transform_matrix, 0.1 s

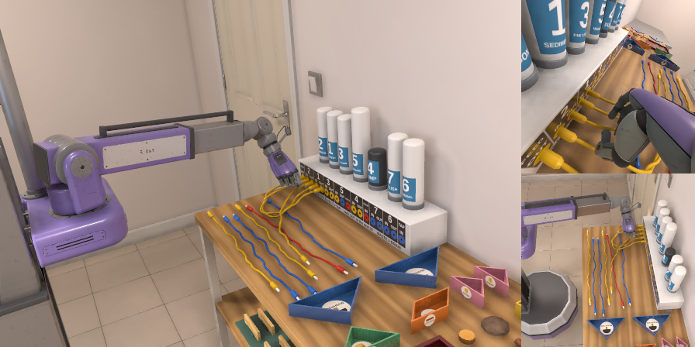R 746 77 51, 28 11 -95, -5 -99 -13, 7, tips 17 29 104, 18 66 105, 6 36 87, -9 32 79, -18 32 70. Base. Camera -2 -1341 767, 37 85 -38, 89 -44 -11
matrix: 0.958 -0.047 0.283 0.746 -0.082 -0.990 0.113 0.077 0.275 -0.131 -0.952 0.051; gripper: 0.007; thumb: 0.017 0.029 0.104; index: 0.018 0.066 0.105; middle: 0.006 0.036 0.087; ring: -0.009 0.032 0.079; little: -0.018 0.032 0.070
base: 0.000 0.000 0.000

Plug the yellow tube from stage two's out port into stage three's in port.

matrix: 0.937 -0.184 0.297 0.719 -0.217 -0.973 0.079 0.045 0.274 -0.138 -0.952 0.062; thumb: 0.017 0.030 0.104; ring: -0.009 0.031 0.077; little: -0.018 0.032 0.071
